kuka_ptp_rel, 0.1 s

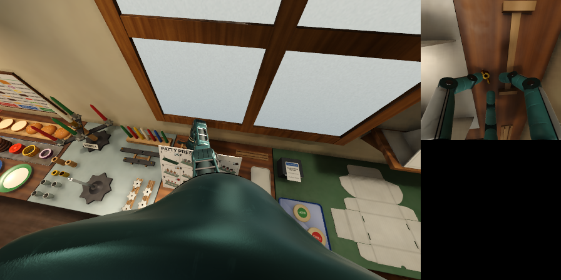R joints -18 36 39 25 -99 49, 481 167 47, 6 -7 -100, 85 -52 9, 36, tips 0 -26 152, 23 13 152, -23 13 152. Torso joints 828. Base. Camera 97 12 887, 50 9 -86, 17 -99 0

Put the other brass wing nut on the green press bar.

PTP_REL {A1 0.02, A2 -0.48, A3 0.26, A4 -0.29, A5 -0.40, A6 -1.62}
GRIP(36.4)
